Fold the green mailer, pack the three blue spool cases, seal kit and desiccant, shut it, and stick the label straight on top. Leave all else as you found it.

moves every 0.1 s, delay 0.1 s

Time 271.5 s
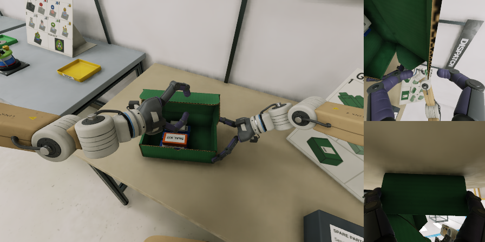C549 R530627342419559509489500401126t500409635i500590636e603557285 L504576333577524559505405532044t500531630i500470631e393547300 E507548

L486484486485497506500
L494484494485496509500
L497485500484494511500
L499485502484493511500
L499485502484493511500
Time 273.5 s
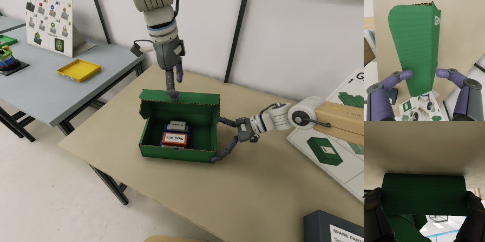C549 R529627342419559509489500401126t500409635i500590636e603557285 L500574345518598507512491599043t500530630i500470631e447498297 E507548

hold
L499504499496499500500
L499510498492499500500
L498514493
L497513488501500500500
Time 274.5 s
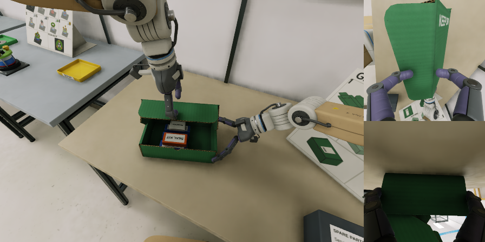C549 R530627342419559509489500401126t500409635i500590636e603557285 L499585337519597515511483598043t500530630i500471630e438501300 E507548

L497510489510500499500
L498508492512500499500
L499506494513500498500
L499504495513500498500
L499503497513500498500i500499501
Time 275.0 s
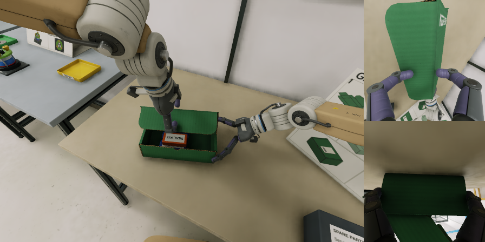C549 R530627342419559509489500401126t500409635i500590636e603557285 L498589334522591535510462592043t500530630i500471630e435500300 E507548

L499503498513500498500
L499503499513500499500i500498501
L499502499512500499500
L499502500510500499500
L499503501508500499500e509502500
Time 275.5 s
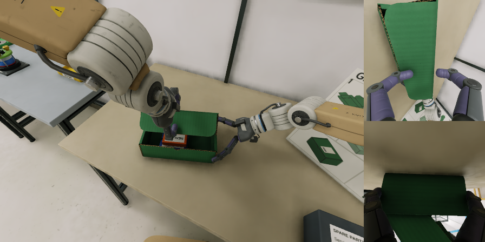C549 R530627342419559509489500401126t500409635i500590636e603557285 L498590334524581554509443581043t500530630i500470630e438500300 E507548

L500503502506500499500
L500503503501500500500
L499505504496500501500i500498502
L499506505491500501500
L499507505488500501500
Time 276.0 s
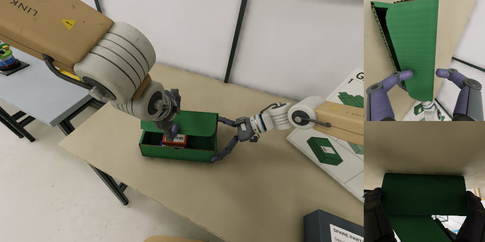C549 R530627342419559509489500401126t500409635i500590636e603557285 L498592336524582552510444582044t500530630i500470630e439502301 E507548

L499507504486500501500i500499502
L499507503486500502500
L500506503488500502500
L500506502490500501500i500500501
L499503501494500500500i500501501
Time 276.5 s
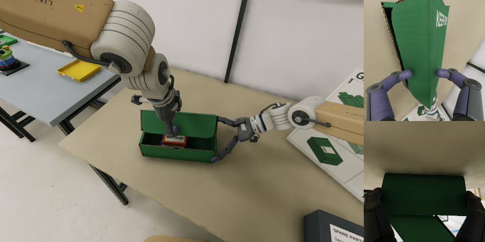C549 R530627342419559509489500401126t500409635i500590636e603557285 L499596337521592532511465593045t500530630i500469631e437506303 E507548

hold
hold
L498504498i500502500
L498509496501500500500
L498512495502500500500i500502500
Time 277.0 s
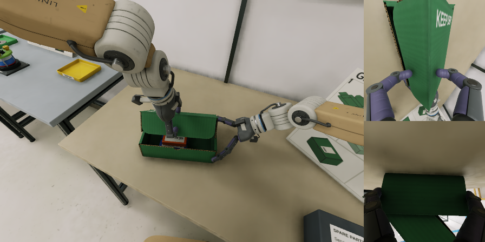C549 R530627342419559509489500401126t500409635i500589636e603557285 L498598337522593530511467594045t500530630i500469631e436507304 E507548

L498512495
L497513495501501500500i500503500
L497513495501501500500i500504499
L498508497t500497500i500502500
Lt500495499i500505499
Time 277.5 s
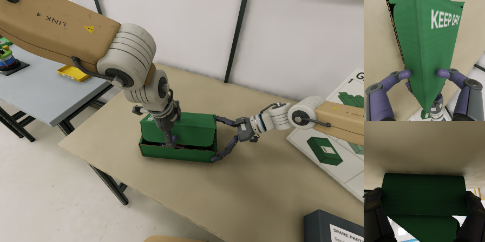C549 R530627342419559509489500401126t500409635i500589636e603557285 L498604335522592532512465593047t500531630i500467632e437510306 E507548

Li500507498
hold
hold
L499504498501500500500e503500500
L499507497502499500500e504503501
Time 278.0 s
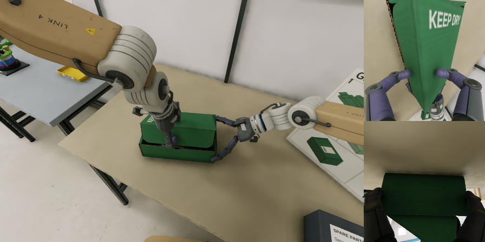C549 R530627342419559509489500401126t500409635i500590636e603557285 L498605334522592533512464593046t500529630i500467632e438510305 E507548

L499508496502499499500i500506499e503505502
L499508496t500498500e502507503
L499507496499500500500i500505499e501507503
L499506496497500501500
L499504495493500501500
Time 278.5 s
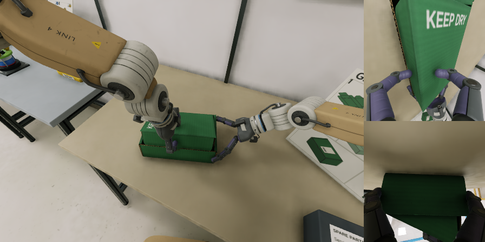C549 R530627342419559509489500401126t500409635i500590636e603558285 L498609333522592533511464593042t500528629i500469631e439512306 E507548

L499503495490500501500t500498500
L499501496492500500500i500501500
L499500497t500502501i500499500
Lt500503501
Lt500503501
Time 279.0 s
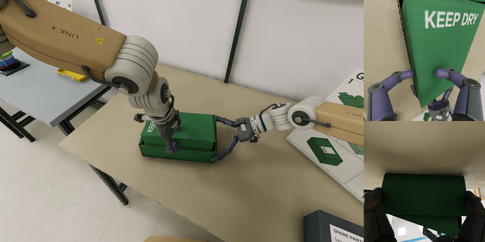C549 R530627342419559509489500401126t500409635i500590636e603557285 L498611331521595524511474596042t500529630i500471631e438514307 E507548

hold
hold
hold
L499499500500500501500
hold
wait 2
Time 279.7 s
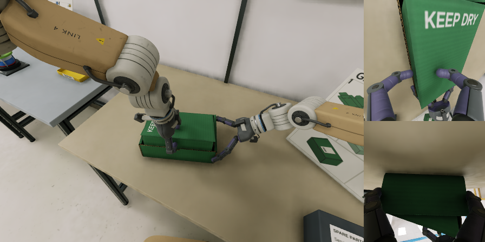C549 R530627342419559509489500401126t500409635i500590636e603557285 L498611332520595524511474596044t500531630i500471631e438514307 E507548

L499503496492501501500
L499506493485501502500
L499508492483500501500
L499507493486500501500t500499500
L498506495489500501500
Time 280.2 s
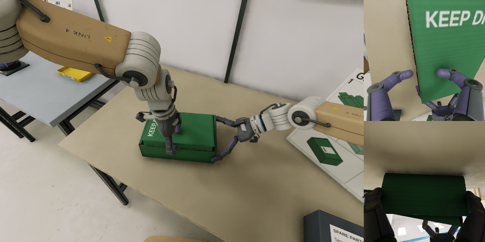C549 R530627342419559509489500401126t500409635i500590636e603557285 L498614329518598503512495599044t500532630i500470631e440518308 E507548

L498505496492500501500t500498500
L498504496494500501500
L499504497496500501500t500499500
hold
L499500498
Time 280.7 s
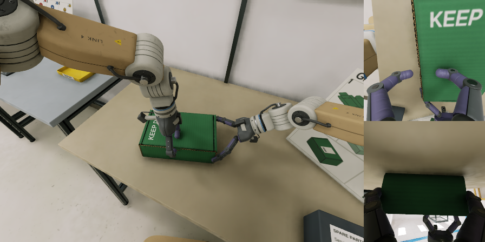C549 R530627342419559509489500401126t500409635i500590636e603557285 L497616327516598493512505599043t500530630i500470631e442521308 E507548

hold
hold
hold
hold
L499500499
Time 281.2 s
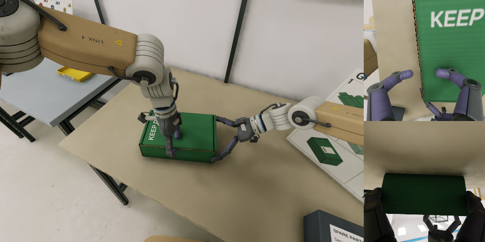C549 R530627342419559509489500401126t500409635i500590636e603557285 L497616327516598493512505599043t500530630i500470631e442521308 E507548

hold
Lt500501501
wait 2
L499500499
hold
L499501499
L499501499t500502501
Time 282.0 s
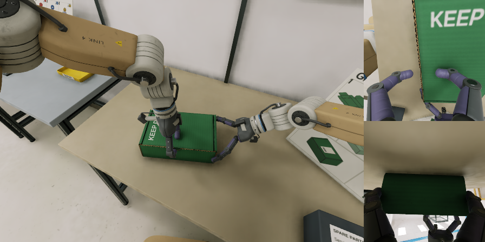C549 R530627342419559509489500401126t500409635i500590636e603557285 L497617327516598493512505599042t500530630i500470631e442521309 E507548

L499501499
hold
L499501499
hold
hold
